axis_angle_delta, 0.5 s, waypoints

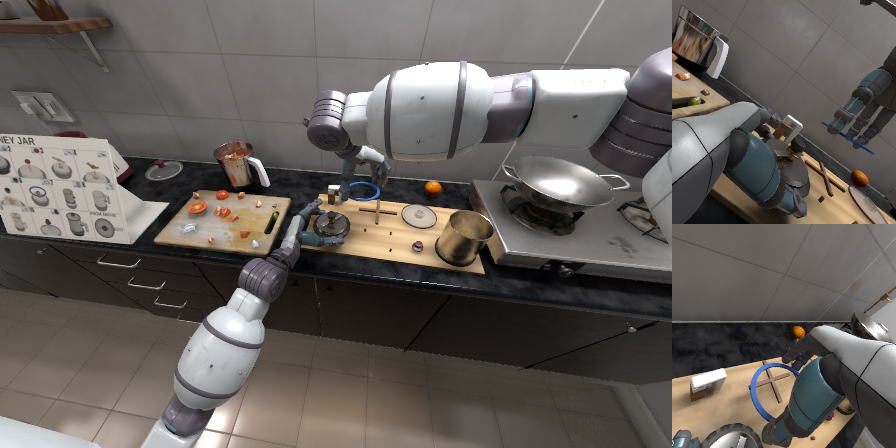R 738 30 142, 0 1 -100, 69 -73 -1, 99, tips 22 1 154, 34 122 155, 9 119 154. L 663 110 41, 55 -77 -31, -83 -54 -13, 118, tips 23 -3 155, 38 -152 142, 7 -131 154. Base. Head 10 47. Camera 213 14 546, 67 12 -73, 17 -99 0

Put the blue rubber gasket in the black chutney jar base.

right position: -6.0 7.7 -1.2; rotation: -0.18 0.05 -0.98 2.8; gripper: 9.8; thumb: 0.0 0.1 0.0; index: 0.0 0.0 0.0; middle: 0.0 0.0 0.0
left position: 0.0 0.0 -0.1; rotation: -0.44 0.89 -0.13 0.2; gripper: 10.3; thumb: -0.3 -2.5 0.0; index: 0.0 0.0 0.0; middle: 0.0 2.4 0.1
base: 0.0 0.0 0.0
